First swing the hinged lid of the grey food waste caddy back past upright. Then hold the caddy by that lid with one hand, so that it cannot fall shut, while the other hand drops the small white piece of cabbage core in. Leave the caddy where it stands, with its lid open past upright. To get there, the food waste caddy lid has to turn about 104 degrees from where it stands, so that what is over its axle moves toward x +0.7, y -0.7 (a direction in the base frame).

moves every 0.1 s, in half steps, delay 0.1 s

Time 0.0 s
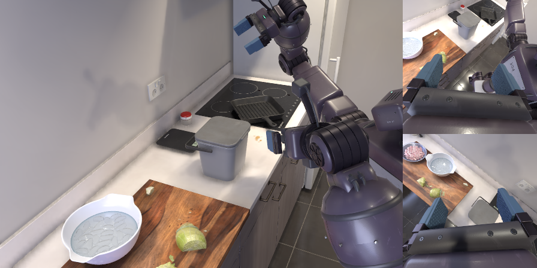C531 R526587540415553495473466590094e584625599 L541598411484543589598499518094e581649332

hold
R493506504
R481516509499504499500
R458534516495508497500
R439552522493510495500
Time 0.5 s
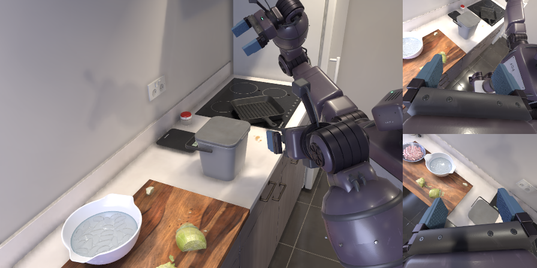C531 R524589541415553496475467591094e584626599 L541598411484543589598499518094e581649332

R422570526493512495500
R409582527492514494500
R404592524491516492500
R404596518491518492500
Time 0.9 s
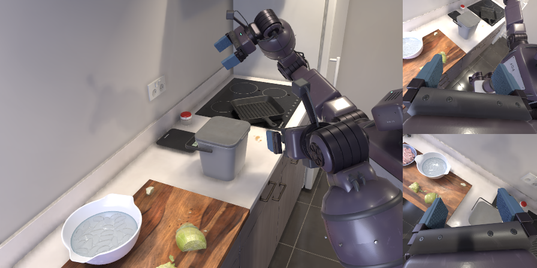C531 R507603546418557500481473595094e583632601 L541598411484543589598499518094e581649332

R406598514490518495500
R407598507490516495484
R409600503489516494500
R409602500491516492500
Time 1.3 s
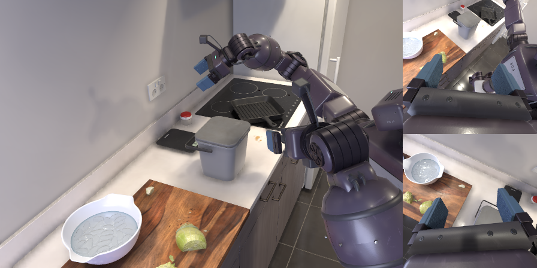C531 R486626548421561506493481598094e582630600 L541598411484543589598499518094e581649332

R412604497492516494500
R414604493490516495500
R416606489489518494500e450424435
R416606486489518494500e433430418
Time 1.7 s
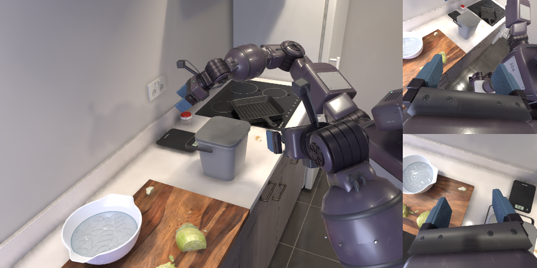C531 R470645548425565510503487599078e578619593 L541598411484543589598499518094e581649332

R415612482489516494500e419444406
R415610479489516494500e410464398
R421608477489516494500e407492401
R424604474489516494500
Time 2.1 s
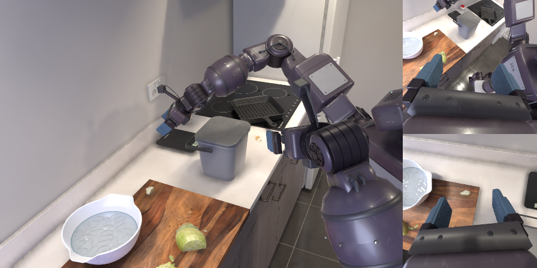C531 R452670545430570515516495599078e558608571 L541598411484543589598499518094e581649332

R432596475492514494500
R442580477493512495500
R456560480495508497500
R470542484496506498500e469534471
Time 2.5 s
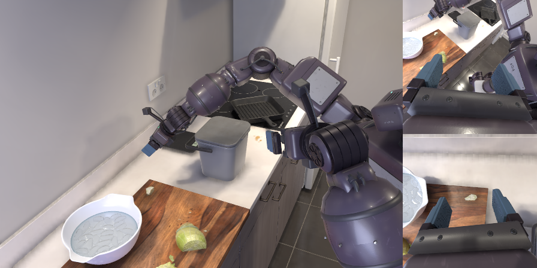C531 R440686541434574517524499597078e546612558 L541598411484543589598499518094e581649332

R484524490497504500500e482528492
R492510497
hold
hold
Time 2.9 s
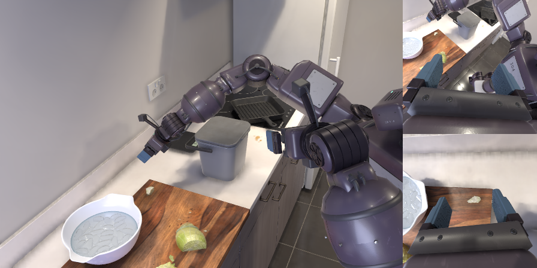C531 R437690540435574518526500597078e542618554 L541598411484543589598499518094e581649332

hold
R500508500 L497506500
R500526500499500499500e495514497 L494522500e499516490
R499546499500500497500e488526492 L493540498500500497500e497532484
R496562498e483528483 L489558496e493546480
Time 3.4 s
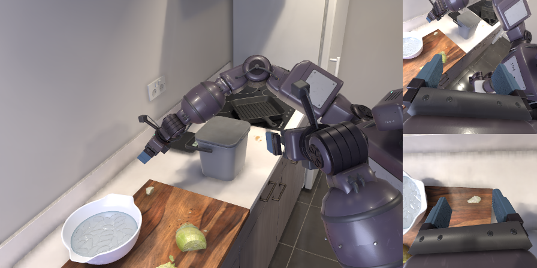C531 R437692540435574517526500597078e541618554 L541599411484543589598500518094e581650331

R495562497501500499500e480524478 L489560496e493550480
R500552500e484522485 L499550499e487548482
R500544500e486524493 L501544499500500500500e485544484
R500540503e489524502 L500540500e483540483
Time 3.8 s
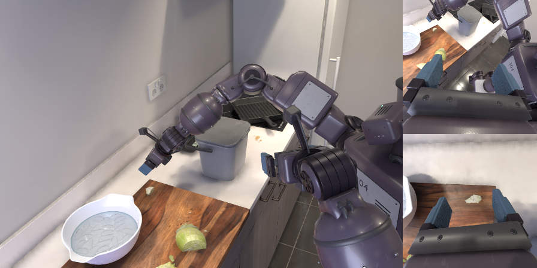C531 R437705539436575518526499597078e537624550 L539611410485543589598498518094e579660328

R499542501e488526508 L500540500e480540483
R500534500e492526515 L504536502e477536483
R503522500499500501500e498528525 L510528502e475530484
R503502500498500504500e505516527 L512510505500500503500e482512489
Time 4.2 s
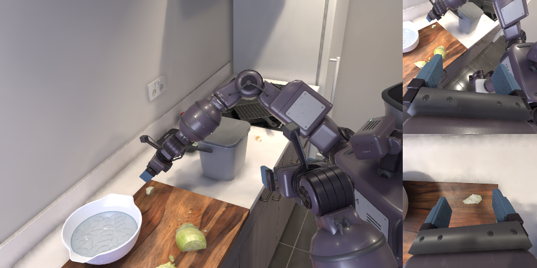C531 R437714539436575518526499597078e535631553 L539621410485543589598498518094e574670323

R501492501 L512496505e495498494
R503490500
hold
hold
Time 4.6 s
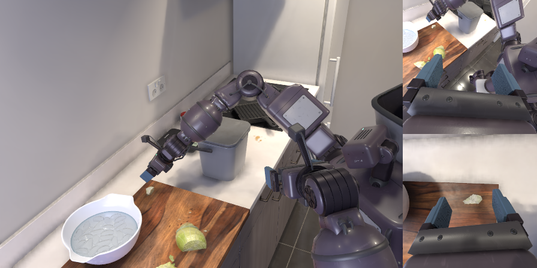C531 R437712540435574517526501597078e536631555 L542620411484543589598499518094e573669323

R494510500
R496512501e493516507
R493522501e487526509
R487550503e481542506
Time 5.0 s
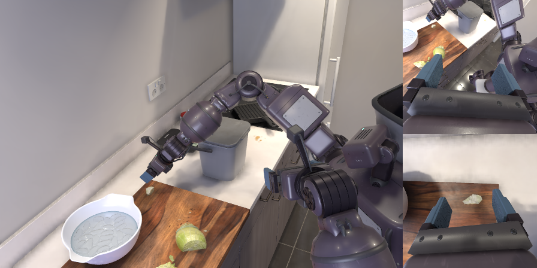C531 R437714539435574517526500597078e535634556 L542620411484543589598499518094e573670323

R482568500501500499500e471544491
R484572500e467542481
R489566499
R492558499
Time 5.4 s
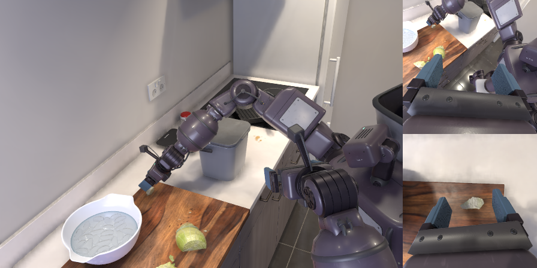C531 R434727540435574518526499597078e529642553 L541621411484543589598499518094e573670323

R494546500
R499530501
R500520500
hold
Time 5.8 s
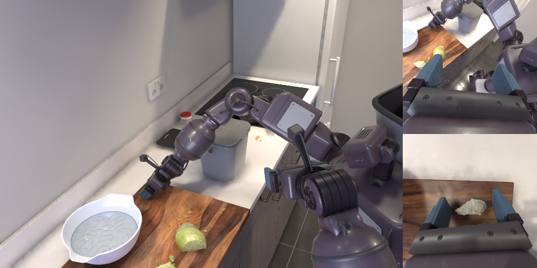C531 R433735540435574518526500597078e527645551 L541621411484543589598499518094e573670323

R500514500500500497496
hold
hold
hold
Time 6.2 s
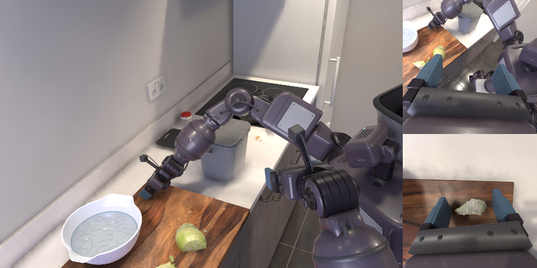C531 R433735540435574518526499597078e526646551 L541621411484543589598499518094e574670323

R500514500499500499496
L499498501499500501500
R499514501499500499496
hold
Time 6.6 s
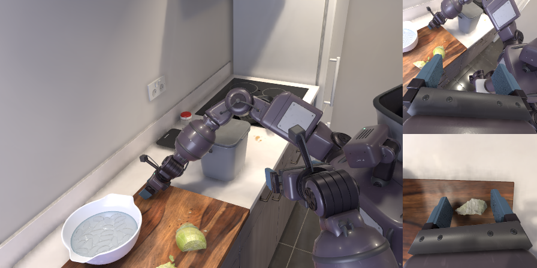C531 R433735540435574518526500597073e526646551 L542621411484543589598499518094e573670323

R500514500499500499496 L496500501
hold
R499514501499500499496
hold
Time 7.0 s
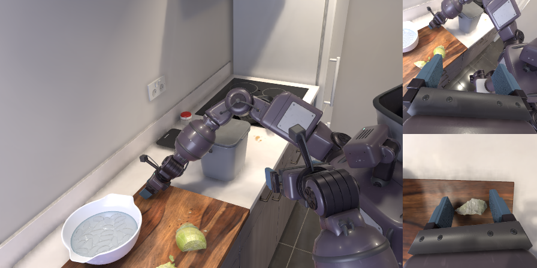C531 R433735540435574518526500597066e526646551 L541621411484543589598499518094e573670323

R499514501499500499496
hold
R499514501499500499496
hold
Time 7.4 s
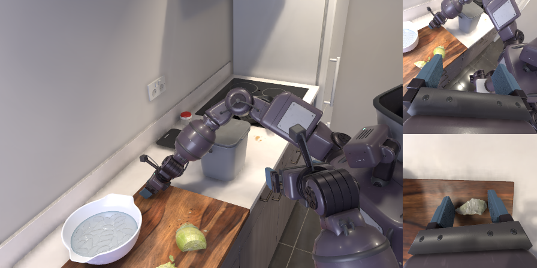C531 R433735540435574518526500597063e526646551 L542621411484543589598499518094e573670323

R499514501499500499496
hold
R499514501499500499496
hold
R499512501499500499496
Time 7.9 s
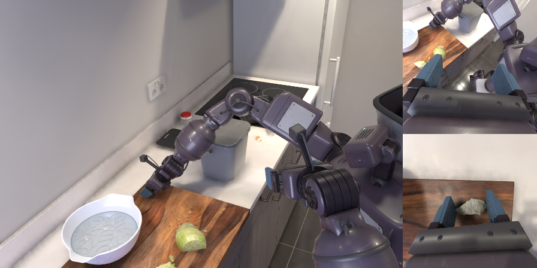C531 R433735540435574518526500596057e526646551 L542621411484543589598499518094e573670323

R500504500
R503490500
R509464495500500500496
R518442490
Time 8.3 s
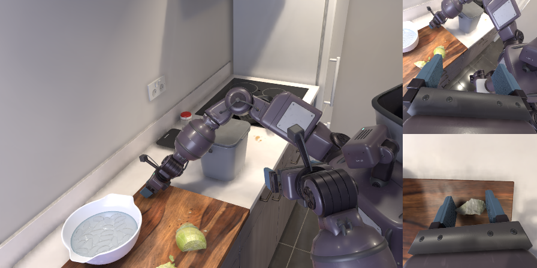C531 R433734540436575518526500596055e527645551 L541621411484543589598499518094e573670323

R522446486
R520468490501500499496
R510490494
R503498497499500499500
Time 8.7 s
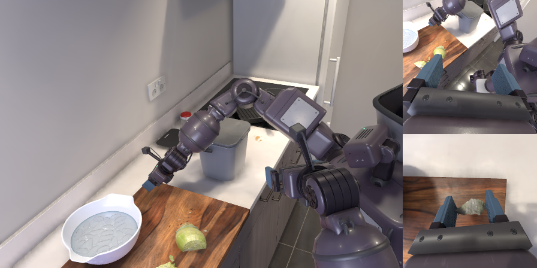C531 R437724537436574518526499597054e531639555 L541621411484543589598499518094e573669323

hold
hold
hold
hold
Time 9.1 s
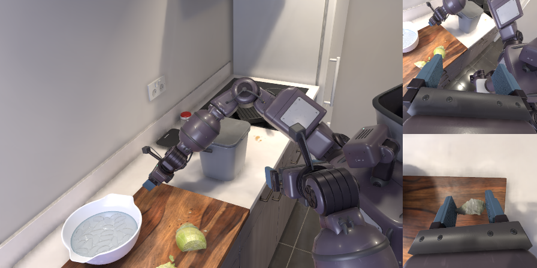C531 R437724537436575517526500597054e532639556 L541620411484543589598500518094e573669323

R499504499
hold
hold
hold
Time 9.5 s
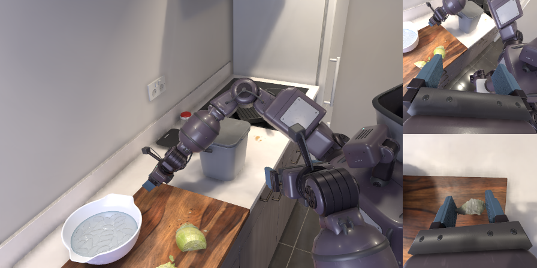C531 R437724537436575517526500597054e532639555 L541620411484543589598500518094e573669323

R512500492500496500500
R528496480500492500500
R552492465500484500500
R571490453500478500500
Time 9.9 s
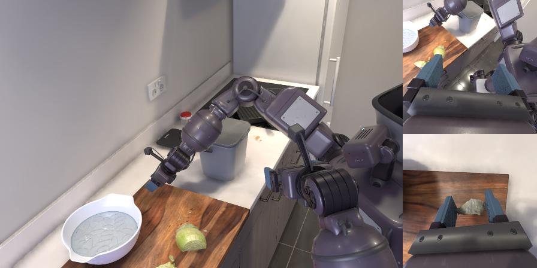C531 R441723534435575515522500597054e533638557 L541621411484543589598499518094e573670323

R584490444500474500500
R589494440500472500500
R592498438500472500500
R593500436500472500500
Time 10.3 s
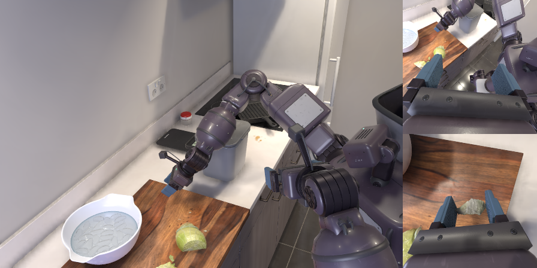C531 R458721523433574503504500600054e541636567 L541621411484543589598499518094e573670323

R595504438500472500500
R595510438501472499500
R593518439501472499500
R590524439499472499500
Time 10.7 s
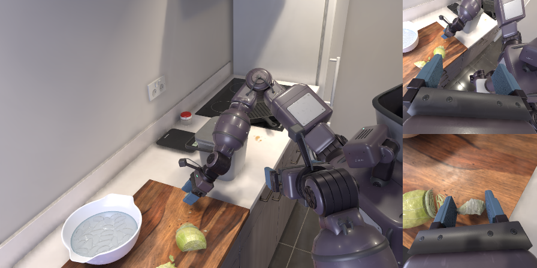C531 R480723508434574489482499598054e547639574 L541621411484543589598499518094e573670323

R581534447499476499500
R569540455499482499500
R550546466
R532546479
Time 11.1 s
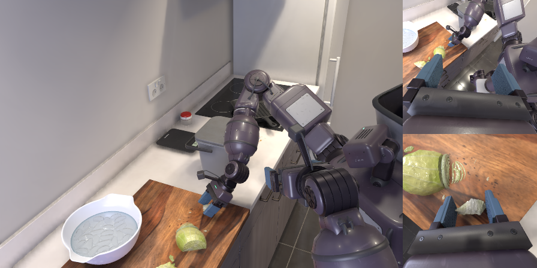C531 R493729500436574480470500595054e545640573 L541621411484543589598499518094e573670323

R515536490
R507526496500500500520
R501514499
hold
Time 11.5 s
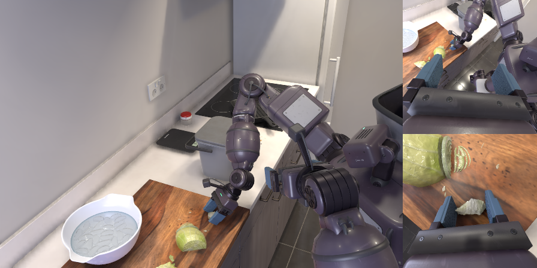C531 R496734498435574479470500595054e540641569 L542620411484543589598500518094e573669323

hold
hold
hold
hold
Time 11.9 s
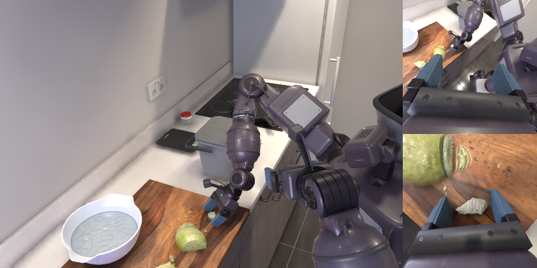C531 R496734497436574479469500595073e540641569 L541621411484543589598499518094e573670323

hold
R497508503
R496492504
R495466507
R494426511
R495400518
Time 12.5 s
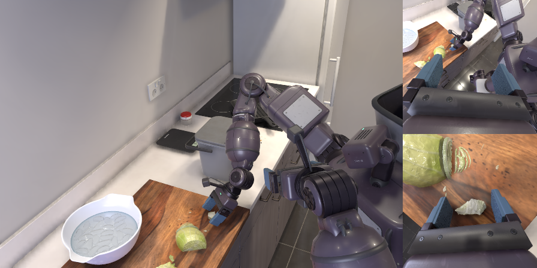C531 R496732498436574480470500595074e542641571 L541621411484543589598499518094e573670323

R492390531
R490394543
R491398556
R492402566500498500500
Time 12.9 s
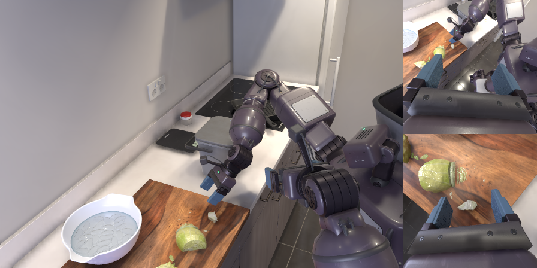C531 R494708505436574479469500595074e562653592 L541621411484543589598499518094e573670323

R495408576500492500500e566610556
R498414582499486499500e561598542
R501424592499482499500e559588531
R502430599499480501500e550582520
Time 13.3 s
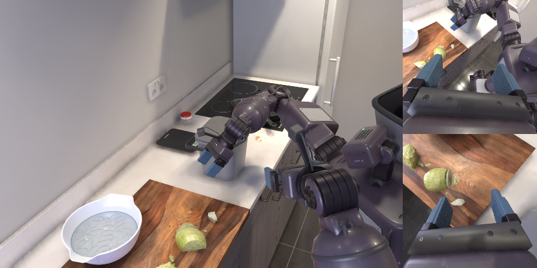C531 R493692518438574475464501593074e571669600 L541621411484543589598499518094e573670323

R506444607500480500500e547572511
R506452609499480499500e539560511
R510464614499480499500e539552508
R513472617497480500500
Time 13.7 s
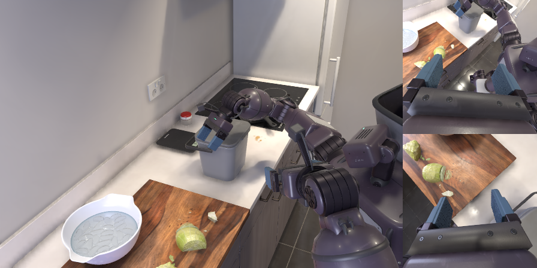C531 R495679538442574465450502587074e581685603 L541621411484543589598499518094e573670323

R515480617500482500500
R518484617500482500500
R521492617500482500500
R524500620499482499500
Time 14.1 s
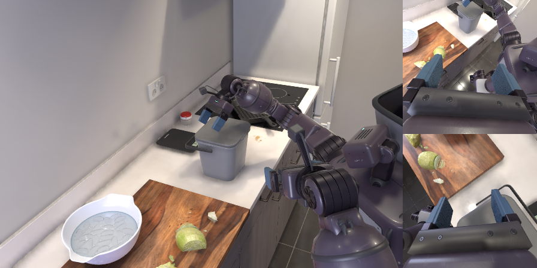C531 R498674562448573456439503579074e587693604 L541621411484543589598499518094e573670323

R525508619499482499500
R527512618499482499500
R530520615501482499500e524488506
R531526614501482499500e539460511 Le499500501
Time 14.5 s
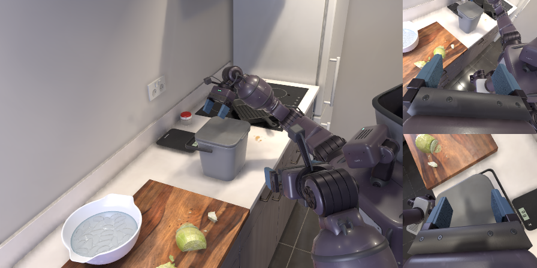C531 R504675588455572447427505568074e591697604 L541621411484543589598499518094e573670323

R533532613500482497500e542450511
R533536610499482499500e532446509
R533550604500482500500e526440509
R534560598501482499500e518444505
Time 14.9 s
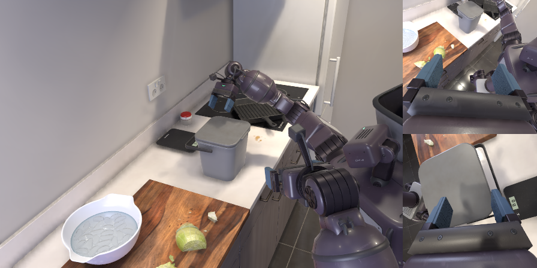C531 R510681608463572442419506559074e597689605 L541620411484543589598500518094e573670323

R533570586501484499500e503466503
R530576570500484500500e493478501
R520580547500490500500e497496500
R507572523
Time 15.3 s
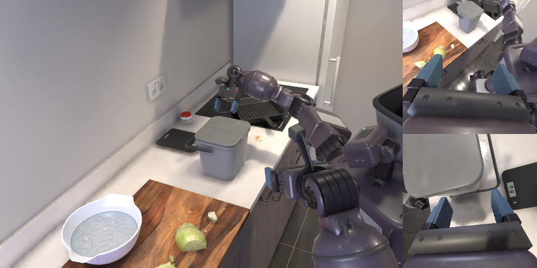C531 R516695626470572437413506548074e599681606 L541621411484543589598499518094e573670323

R502556506
R499538499
R497520497
hold
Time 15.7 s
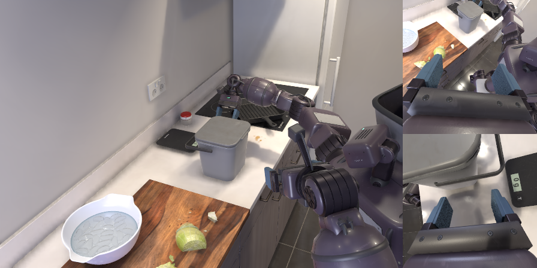C531 R517707629471572436412507547074e599684606 L541621411484543589598499518094e573670323

hold
hold
hold
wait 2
R503498500
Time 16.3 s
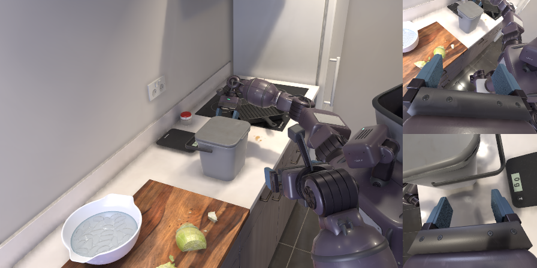C531 R517707629471572437412506547074e599684606 L541621411484543589598499518094e573670323

hold
hold
hold
R495500491
R491500481500498500500
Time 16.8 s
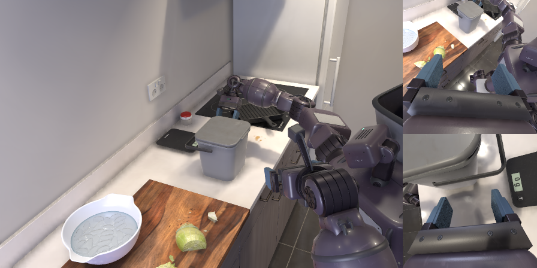C531 R517707629471572437412506547074e599684606 L541621411484543589598499518094e573670323

R489500472499498499500
R488500471499498499500
R485500474500496500500
R482498476500492500500
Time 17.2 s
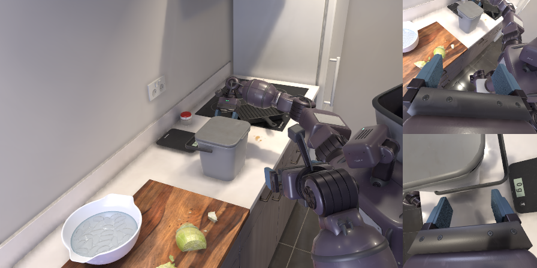C531 R515707624473572436411507546074e600685606 L541621411484543589598499518094e573670323

R477498477500488500500
R472500477500484500500
R465502472500480500500
R461502468500476500500
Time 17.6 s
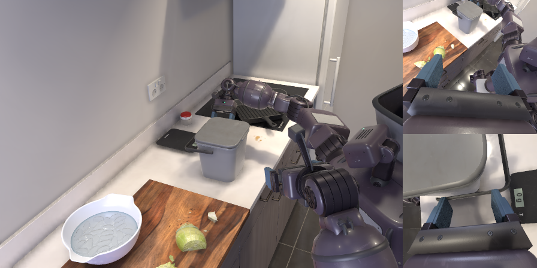C531 R510707619479572434407507537074e593684605 L541621411484543589598499518094e573670323

R460502461500472500500
R459502456500470500500
R459502451500468500500
R459502448500468500500
